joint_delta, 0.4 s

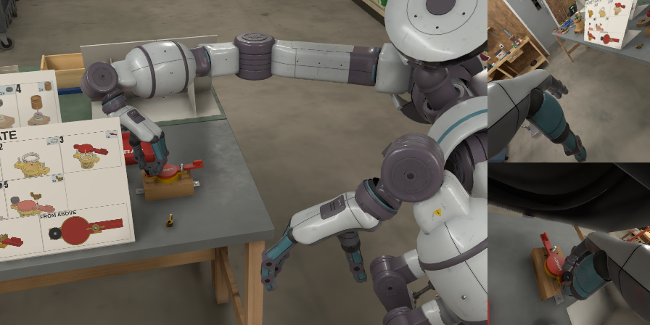R joints 124 21 -85 52 123 -107 -110, 840 -95 84, -2 4 -100, -85 53 4, 23, tips 21 36 154, 34 80 155, 9 80 155. L joints 24 72 56 131 85 -102 26, 480 496 265, 0 0 -100, -100 0 0, 119, tips 21 14 152, 30 -130 154, 6 -130 154. Torso joints 286. Base. Camera 606 1170 925, -1 -83 -55, -100 1 0

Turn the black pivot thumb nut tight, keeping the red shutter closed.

R503469493467476442425482t500509498i499495499m500495499 L500498500499500500499500 B500500500
